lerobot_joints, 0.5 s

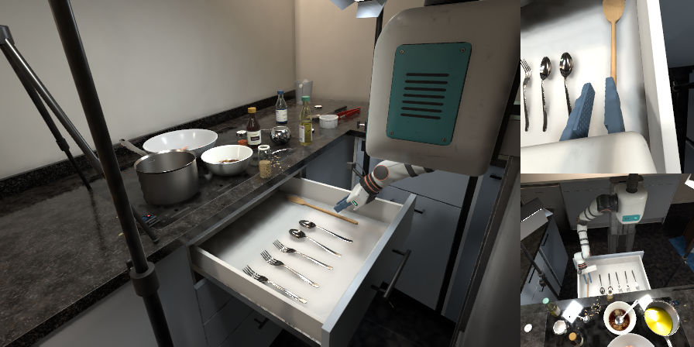R joints -35 38 98 55 -18 161, 331 -347 56, 68 17 -71, 17 -98 -7, 24. Torso joints 856. Camera -32 482 598, 59 -68 -42, -77 -63 -7
{"j1.pos": -34.8, "j2.pos": 38.5, "j3.pos": 97.6, "j4.pos": 55.1, "j5.pos": -18.1, "j6.pos": 160.8, "grip.pos": 25, "t1.pos": 856.0}

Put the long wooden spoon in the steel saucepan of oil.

{"j1.pos": -30.9, "j2.pos": 32.4, "j3.pos": 91.7, "j4.pos": 47.8, "j5.pos": -11.4, "j6.pos": 165.7, "grip.pos": 25, "t1.pos": 856.0}
